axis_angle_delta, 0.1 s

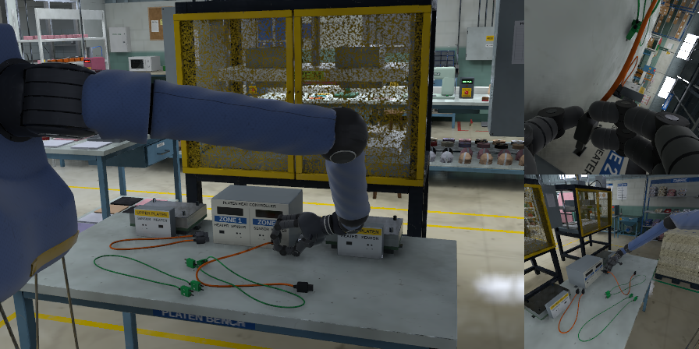R 797 -419 69, 9 95 -30, -26 31 91, 9, tips 0 -44 173, 15 -13 156, -15 -11 157. Base. Camera -831 -931 700, 92 31 -24, 31 -95 -3

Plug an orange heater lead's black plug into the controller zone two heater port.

position: 0.5 -0.1 0.0; gripper: 0.0; thumb: 0.0 1.0 -0.2; index: 0.0 0.0 0.0; middle: 0.0 -1.0 -0.8
base: 0.0 0.0 0.0
